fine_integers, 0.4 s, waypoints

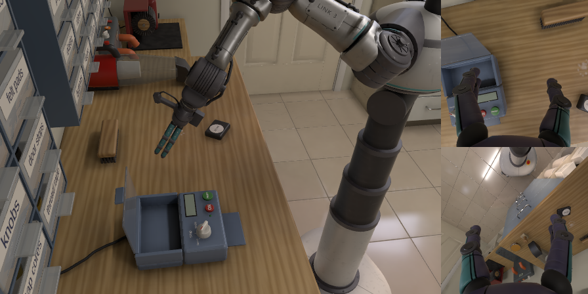R 255 -61 324, 0 0 -100, 0 100 0, 83, tips 0 -50 96, 8 49 97, -8 49 97. L 333 463 165, 40 28 -87, 48 -88 -6, 83, tips 0 48 96, 8 -47 97, -8 -48 97. Camera -146 927 697, 45 -62 -64, -80 -60 2
25503,-6133,32362,-9,31380,39,8320,0,-4985,9609,760,4902,9686,-760,4902,9686,33347,46301,16510,-27931,-6881,-7022,8320,0,4809,9616,760,-4737,9654,-760,-4816,9681

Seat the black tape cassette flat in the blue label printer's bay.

25366,-6354,32325,-3,31391,3,8320,0,-4982,9610,760,4898,9687,-760,4898,9687,34839,32316,13869,-28971,-5066,-7142,8320,0,4802,9613,760,-4774,9631,-760,-4807,9717
